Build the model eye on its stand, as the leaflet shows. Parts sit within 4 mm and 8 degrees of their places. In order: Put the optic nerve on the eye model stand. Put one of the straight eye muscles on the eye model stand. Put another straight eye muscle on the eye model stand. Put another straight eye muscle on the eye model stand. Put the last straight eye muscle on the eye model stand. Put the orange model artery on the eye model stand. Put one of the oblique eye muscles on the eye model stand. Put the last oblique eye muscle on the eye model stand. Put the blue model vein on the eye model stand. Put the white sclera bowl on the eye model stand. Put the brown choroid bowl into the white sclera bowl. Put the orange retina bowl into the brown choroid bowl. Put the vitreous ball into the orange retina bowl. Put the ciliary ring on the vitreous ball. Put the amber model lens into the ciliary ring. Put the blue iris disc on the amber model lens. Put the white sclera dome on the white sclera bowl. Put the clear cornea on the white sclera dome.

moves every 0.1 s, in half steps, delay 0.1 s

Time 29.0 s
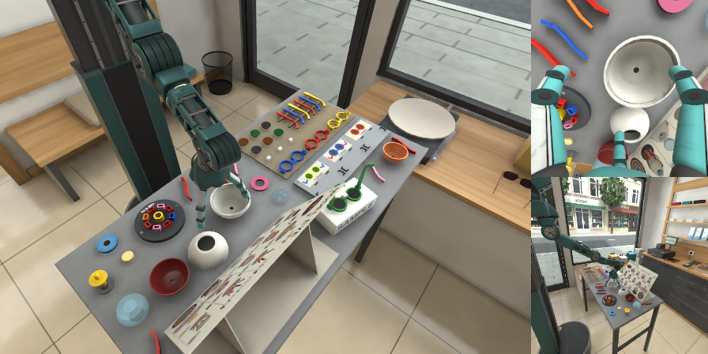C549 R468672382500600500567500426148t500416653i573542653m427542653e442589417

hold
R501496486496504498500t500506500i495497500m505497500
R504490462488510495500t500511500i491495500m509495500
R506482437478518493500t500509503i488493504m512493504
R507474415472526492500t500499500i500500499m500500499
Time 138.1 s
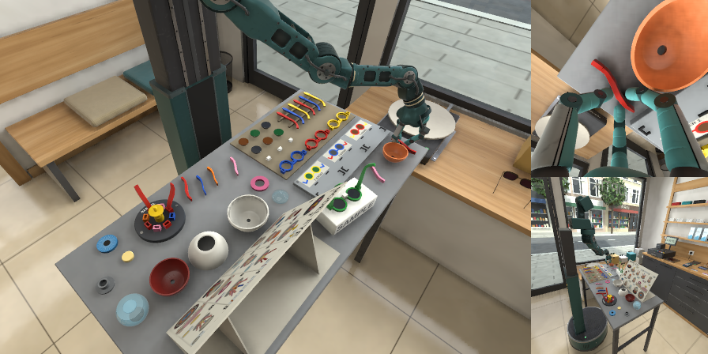C549 R621686461500600500410500543022t500481652i517510652m483510652e541614460

hold
Rt500502500i498499500m502499500
Rt500504500i496498500m504498500
Rt500504500
Rt500504500i496498500m504498500
Rt500504500i496498500m504498500
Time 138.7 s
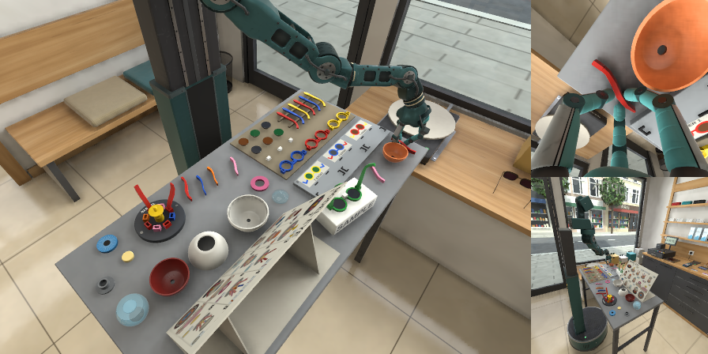C549 R621686461500600500410500543014t500485652i513508652m487508652e541614460

Rt500504500i496498500m504498500
Rt500499500i501500500m502499500
Rt500503499i495497498m504498498
Rt500506496i491495495m507496495
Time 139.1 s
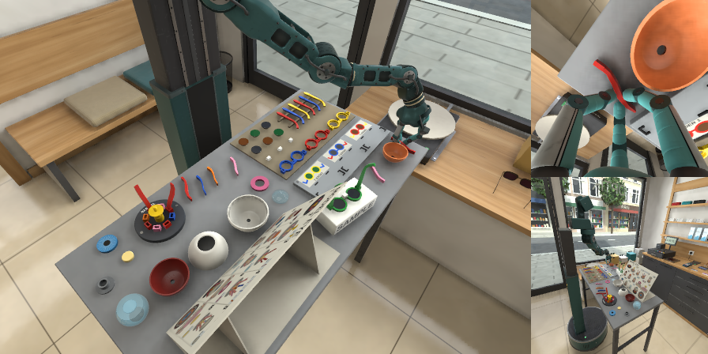C549 R621686461500600500410500543012t500486653i513508653m489507653e541614460

Rt500509495i488493493m510494494
Rt500508496m508495495
R500494500t500506497
R500482500i489493494
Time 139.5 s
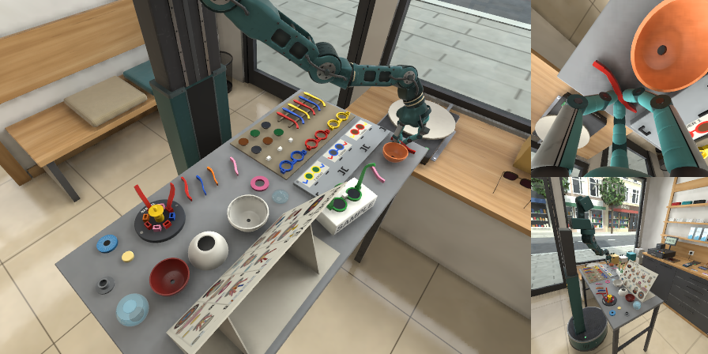C549 R621686461500600500410500543008t500489651i512507652m491505651e541615460

R500470500m506497497
R500466500i489493494m506497497
R499478498
R499492498
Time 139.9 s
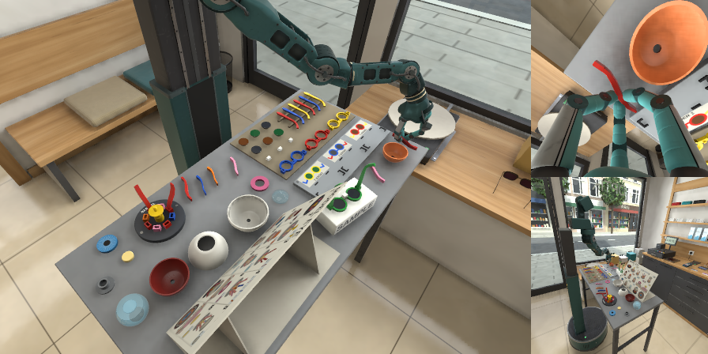C549 R621681461501600500410501543008t500489651i512507652m491505651e540616460

hold
hold
R507480483503514493500
R509462460504528488500
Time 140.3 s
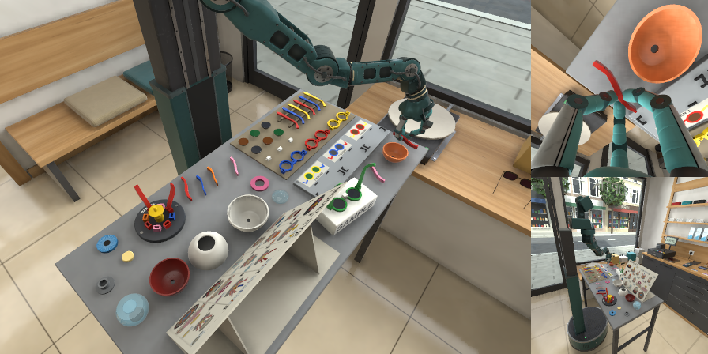C549 R622679459502600500411502546008t500489651i512507652m491505651e539617459

R491460431500544493500i489492494m507498497
R463468416496556498500i489492494m507498497
R430478424494560495500i489492494m507498497
R402488444493558493500t501505498i489492493m507498497
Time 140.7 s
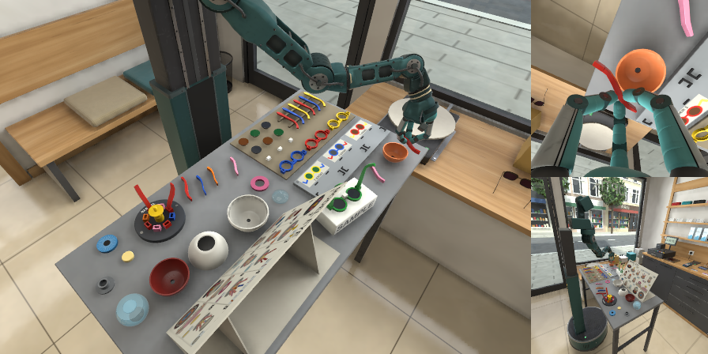C549 R612672442508600496439508579008t500489651i513507652m491505651e533623455

R388476459495546493500t501505498i488492493m507498497
R390460465497532495500t501505498i488492493m507498497
R399468463496524498500t501506497i489492493m507499497
R410488462496518501500t501506497i489492493m507499497
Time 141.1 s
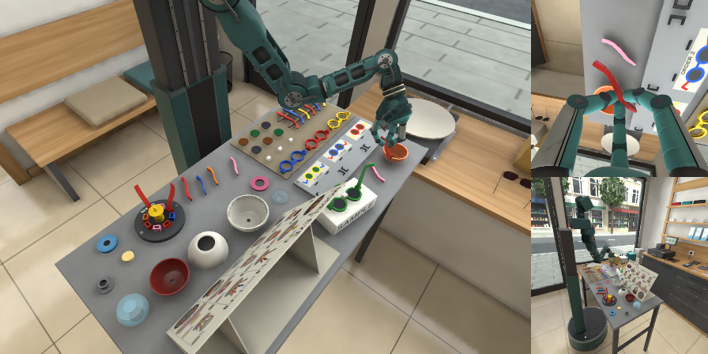C549 R592665435511599492458512590008t500488651i512507652m491505651e517635453

R428502467497512502500t501506497i489492493m507499497
R448508475498508504500t501505497i489492493m506499497
R471506486t501505497i489492493m506499497
R491504497500502503500t501505498i488491493m506499497
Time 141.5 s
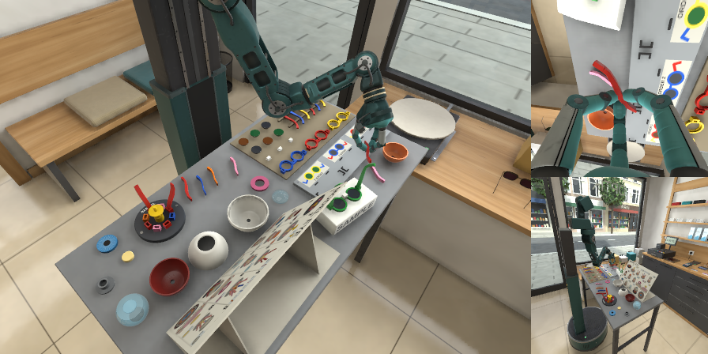C549 R580666429510599490464513593008t500488651i512507652m491505651e509640452

R500502500t501505498i488491493m506499497
Rt501505498i489491493m506499497
Rt501506497i488491493m506499497
Rt501506498i488491493m506500498
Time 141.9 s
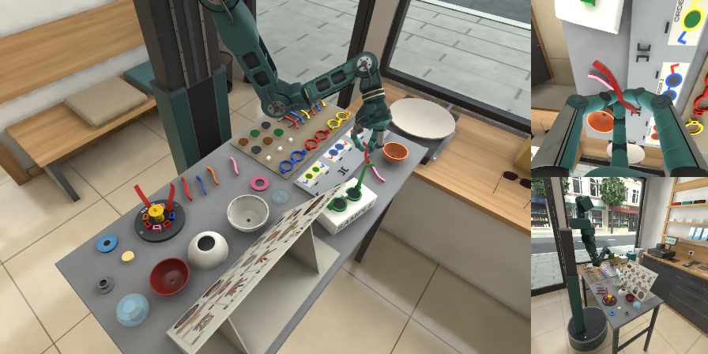C549 R580666429509599490465513593008t500488651i512507652m491505651e509640452

Rt501506498i488491493m506500498 B499500497
Rt501505498i488491493m506500498 B496500489
Rt501505497i488491493m506500498 B491500477
R497498500t501505497i488491493m506500498 B486500465
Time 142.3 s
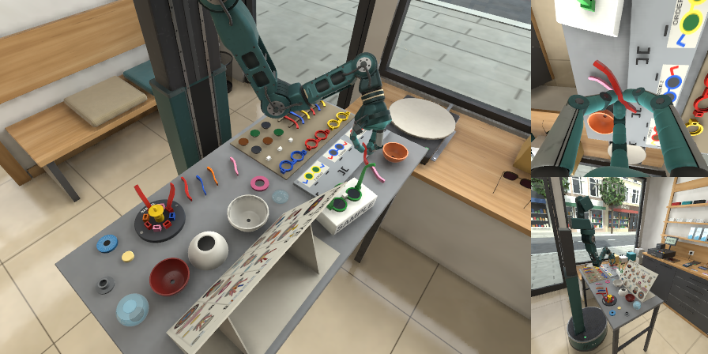C549 R577667426508599489469513594008t500489651i512507652m491505651e508640451

Rt501505497i488491493m506500498 B482501454
Rt501505497i488491492m506500497 B478501444
R497500500t501505498i488491493m506500498 B475501437
Rt501505498i488491493m506500498 B472502431
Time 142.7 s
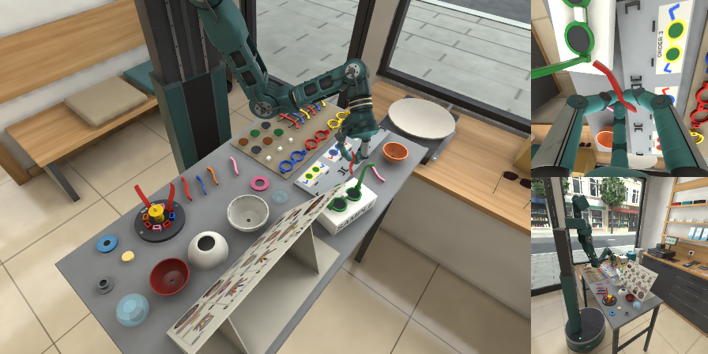C549 R561666413506599488485513598008t500488651i512507652m491505651e498640450

R500500500t501505498i488491493m506500498 B471502425
Rt501505497i488491492m506500497 B470502423
Rt501505497i488491492m506501497 B469502422
Rt501505498i488491493m506501498 B469502422
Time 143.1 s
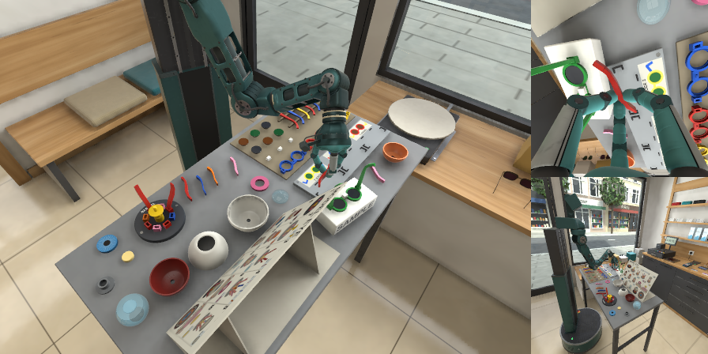C549 R538666401503599487509513599008t500488651i512507652m491505651e485640452

Rt501505498i488491493m506501498 B471502425
Rt501505497i488491492m506501498 B473502431
Rt501505497i488491492m506501498 B475502437
Rt501505497i488491492m506501498 B478502446
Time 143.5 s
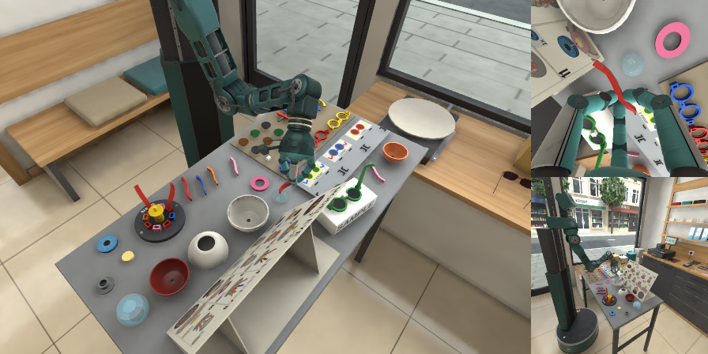C549 R518666395501599486527513596008t500488651i512507652m491505651e474640455

Rt501505498i488491493m506501498 B482501455
Rt501505498i488490493m506501498 B486501466
Rt501505498i488490493m506501498 B491501477
R502500499t501505497i488490492m506501498 B496501489
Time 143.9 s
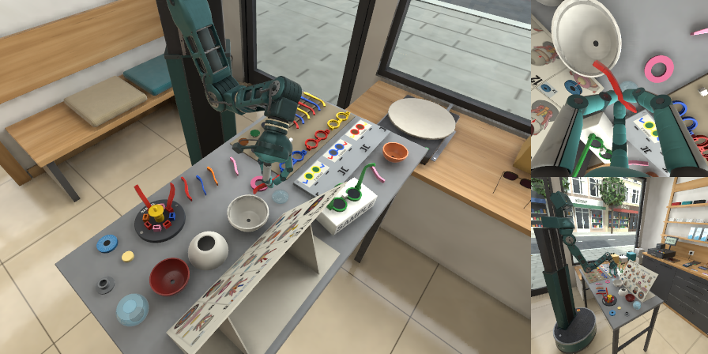C549 R505666394500599486537513592008t500488651i512507652m491505651e468640458

R504500499t501505497i488490492m506501498
R502502498t501505498i488490492m506502498
Rt501505498i488490492m506502498
Rt501505498i488490492m506502498
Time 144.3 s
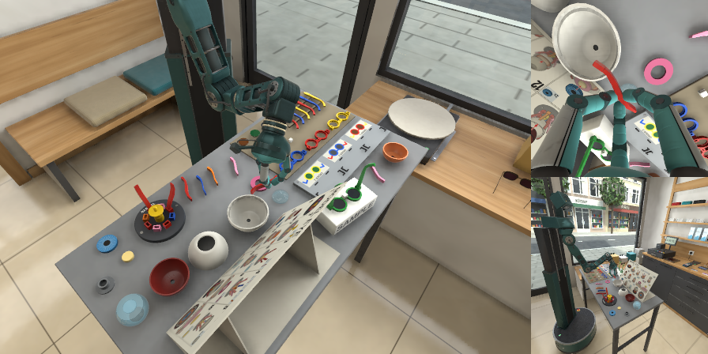C549 R505666394499599486537513592008t500488651i512507652m490505651e468640458

R500498502t501505497i488490492m506502498
Rt501505497i488490492m506502498
Rt501505498i488490492m506502498
Rt501505498i488490492m506502498
